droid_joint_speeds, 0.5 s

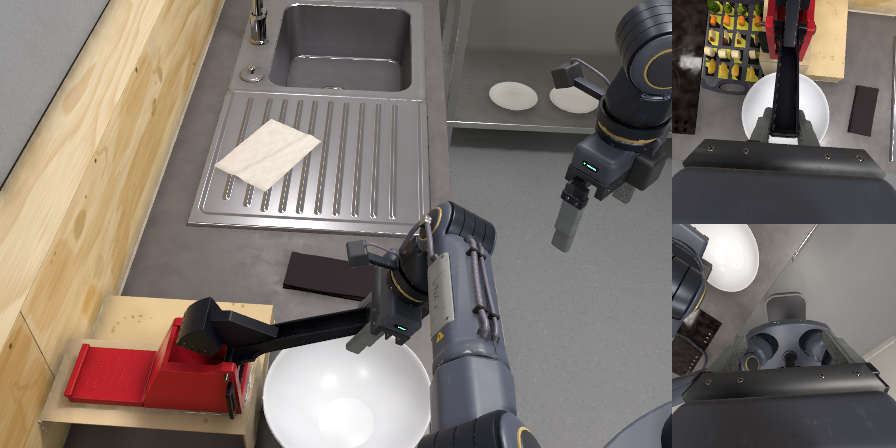R joints -69 22 -23 59 -6 115 45, 309 6 1388, 0 0 -100, 0 -100 0, 110. L joints 25 22 60 102 -65 83 94, 472 221 1179, 34 35 -87, 71 -71 0, 32. Torso joints 595. Camera 74 616 1970, 52 -46 -72, -66 -75 1

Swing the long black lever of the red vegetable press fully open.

[0.00, 0.00, 0.00, 0.00, 0.00, 0.00, 0.00, 0.00, -0.02, 0.05, -0.05, 0.12, -0.04, -0.09, 0.13, 0.77, 0.000]
